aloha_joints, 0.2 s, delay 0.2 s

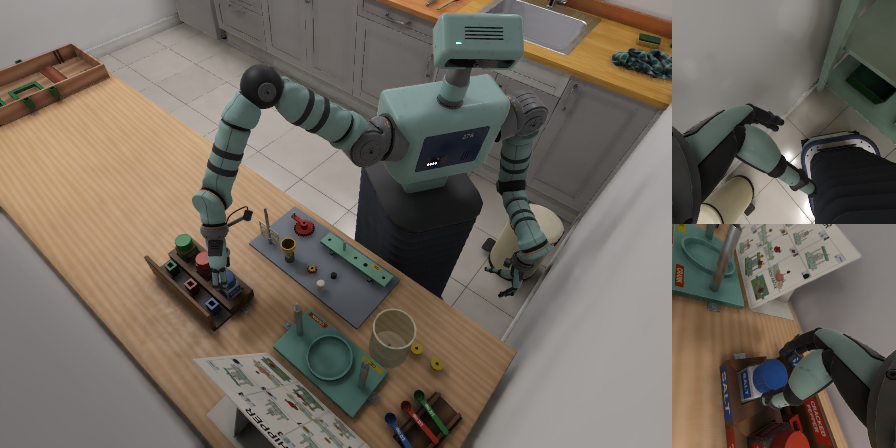R joints 20 135 -87 105 42 27 62, 208 -649 991, 0 2 -100, 96 -29 0, 56, tips 10 5 104, 19 73 106, 3 74 105. L joints 2 15 -17 112 63 -123 99, 308 154 755, -48 -43 -77, -70 -35 63, 81, tips 13 10 103, 18 -89 104, 3 -90 105. Torso joints 284. Base. Camera 813 -553 1896, -60 19 -78, 28 96 2
[0.042, 0.262, -0.300, 1.950, 1.100, -2.149, 1.735, 1.00, 0.013, 0.010, 0.103, 0.018, -0.089, 0.104, 0.003, -0.090, 0.105, 0.341, 2.355, -1.510, 1.838, 0.738, 0.478, 1.080, 0.69, 0.010, 0.005, 0.104, 0.019, 0.073, 0.106, 0.003, 0.074, 0.105, 0.284, 0.000, 0.000, 0.000]

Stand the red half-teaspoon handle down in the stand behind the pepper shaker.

[0.042, 0.262, -0.301, 1.950, 1.100, -2.148, 1.735, 1.00, 0.013, 0.010, 0.103, 0.018, -0.089, 0.104, 0.003, -0.089, 0.105, 0.282, 2.362, -1.476, 1.750, 0.511, 0.711, 1.024, 0.67, 0.013, 0.006, 0.104, 0.018, 0.072, 0.106, 0.003, 0.073, 0.105, 0.284, 0.000, 0.000, 0.000]
